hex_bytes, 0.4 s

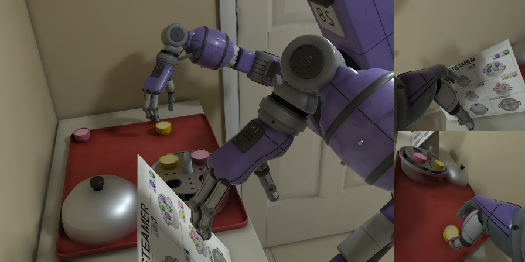R -143 614 1148, 0 100 -1, -58 -1 -81, 57, tips 15 11 125, 24 82 126, 6 83 125, -10 40 66. L 26 419 485, 0 100 0, 92 0 40, 96, tips 15 12 123, 21 -106 124, 4 -106 125, -13 -107 122. Base. Camera 693, -4 51 86, 100 7 0

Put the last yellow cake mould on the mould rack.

7EE7F68138077FF819677800800800800800800800800800800800800800800800800800800000800800800800800800800800800800800800800800800
